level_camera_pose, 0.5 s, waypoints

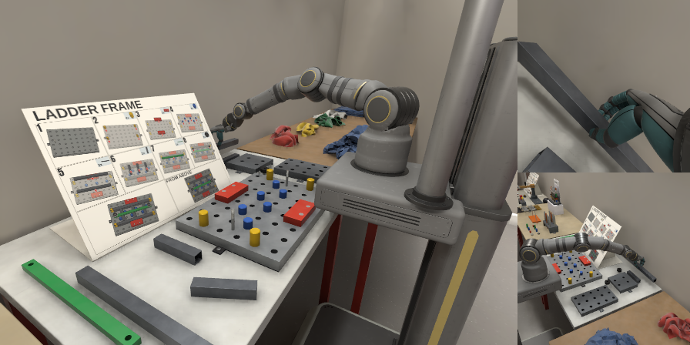R -183 343 1154, -17 98 10, -85 -20 49, 19, tips 14 23 104, 20 55 105, 6 55 105. Base. Camera 388, 1 37 93, 100 -3 0
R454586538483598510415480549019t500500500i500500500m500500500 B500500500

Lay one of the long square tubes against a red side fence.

R504572532487599510414484548005t501526490i498488496m499488494
